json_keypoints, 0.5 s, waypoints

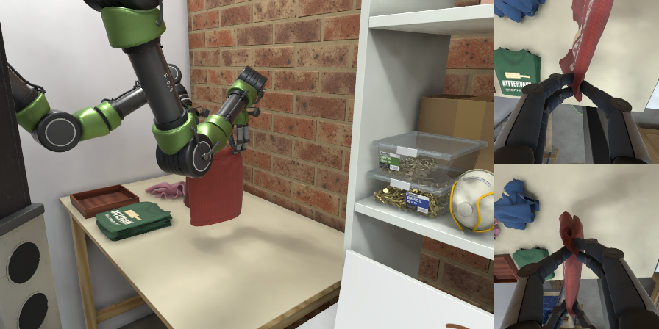R 587 -308 312, 9 3 -100, -67 -73 -9, 0, tips 0 -14 144, 12 3 146, -12 3 146. L 497 -187 311, 14 -6 -99, -63 -78 -4, 3, tips 0 11 145, 12 -10 146, -12 -8 146. Base. Camera -552 -565 587, 95 18 -27, 19 -98 0
{"right": {"points": [576.4, -312.0, 431.4, 593.8, -300.5, 312.8, 580.3, -315.2, 311.1], "thumb": [0.0, -14.2, 144.0], "index": [11.5, 2.9, 146.1], "middle": [-11.5, 3.0, 146.5]}, "left": {"points": [479.6, -179.6, 429.8, 489.5, -196.1, 310.8, 503.6, -178.6, 311.6], "thumb": [0.0, 10.7, 144.7], "index": [11.5, -10.0, 145.8], "middle": [-11.5, -7.9, 146.1]}, "base": [0.0, 0.0, 0.000]}

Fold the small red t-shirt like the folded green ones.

{"right": {"points": [522.0, -330.1, 431.5, 537.8, -322.0, 312.4, 520.7, -332.4, 311.1], "thumb": [0.0, 15.6, 126.7], "index": [11.5, -21.1, 131.7], "middle": [-11.5, -21.8, 131.2]}, "left": {"points": [441.7, -167.7, 424.4, 471.2, -189.5, 309.7, 487.2, -178.1, 313.4], "thumb": [0.0, -19.8, 125.7], "index": [11.5, 13.1, 134.3], "middle": [-11.5, 16.2, 132.9]}}
